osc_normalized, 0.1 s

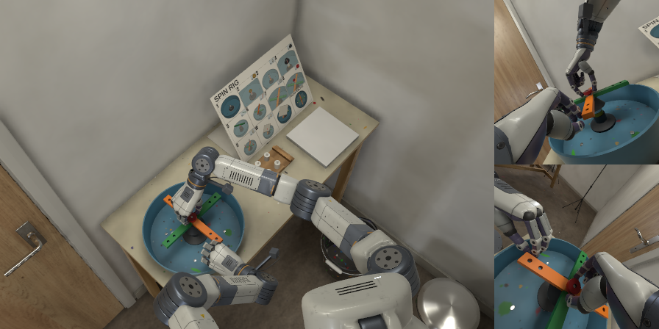R 638 -103 131, 1 1 -100, -4 100 1, 20, tips 15 20 125, 15 66 126, 6 44 74, -10 40 66, -21 39 59. L 521 -84 104, 67 -9 -74, -74 -20 -64, 3, tips 15 -38 124, 21 -56 126, 4 -56 125, -12 -56 122, -27 -58 109. Camera 88 241 1470, 35 -39 -85, -74 -67 0

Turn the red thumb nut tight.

[0.002, -0.005, -0.003, -0.001, 0.000, -0.166, 0.69, 0.000, 0.000, 0.000, 0.000, 0.000, 0.000, 0.000, 0.000, 0.000, 0.000, 0.000, 0.000, 0.000, 0.000, 0.000, 0.000, 0.000, 0.000, 0.000, 0.000, 0.000, 0.94, 0.000, 0.000, 0.000, 0.000, 0.000, 0.000, 0.000, 0.000, 0.000, 0.000, 0.000, 0.000, 0.000, 0.000, 0.000]
